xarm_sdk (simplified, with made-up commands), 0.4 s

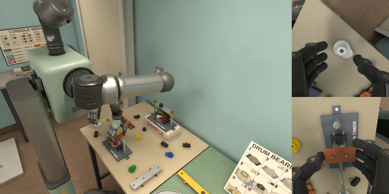R 271 -55 129, -3 -1 -100, -100 1 3, 54, tips 0 -37 145, 23 31 146, 0 34 147, -23 30 146. L 269 267 59, -4 -3 -100, 83 55 -5, 48, tips 0 33 145, 23 -32 147, 0 -32 147, -23 -32 147. Base. Camera -138 -809 939, 54 65 -53, 77 -64 0
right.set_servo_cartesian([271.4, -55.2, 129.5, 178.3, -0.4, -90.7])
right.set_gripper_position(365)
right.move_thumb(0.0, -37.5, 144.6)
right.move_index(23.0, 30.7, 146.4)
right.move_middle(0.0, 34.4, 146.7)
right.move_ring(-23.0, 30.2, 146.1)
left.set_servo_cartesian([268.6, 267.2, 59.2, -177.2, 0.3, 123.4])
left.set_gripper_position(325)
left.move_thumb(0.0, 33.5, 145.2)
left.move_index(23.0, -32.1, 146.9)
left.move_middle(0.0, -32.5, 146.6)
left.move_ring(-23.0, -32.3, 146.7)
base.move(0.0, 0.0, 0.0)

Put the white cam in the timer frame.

right.set_servo_cartesian([271.8, -56.1, 81.7, 178.2, 0.0, -91.2])
right.set_gripper_position(268)
right.move_thumb(0.0, -33.6, 144.4)
right.move_index(23.0, 29.3, 146.0)
right.move_middle(0.0, 29.1, 145.9)
right.move_ring(-23.0, 29.9, 146.1)
left.set_servo_cartesian([268.7, 267.3, 59.1, -177.2, 0.2, 123.4])
left.set_gripper_position(321)
left.move_thumb(0.0, 33.3, 145.1)
left.move_index(23.0, -31.8, 146.9)
left.move_middle(0.0, -32.9, 146.5)
left.move_ring(-23.0, -31.8, 146.7)
base.move(0.0, -0.1, 0.0)
